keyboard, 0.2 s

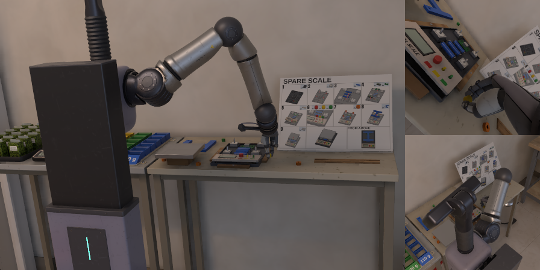R 196 509 1612, 0 100 1, 31 0 95, 8, tips 13 29 104, 20 50 105, 4 50 105, -8 34 50. Base. Camera 550, -2 25 97, 100 8 0

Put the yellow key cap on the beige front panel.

> a36 r2 w19 x8 ring 0 0 -1
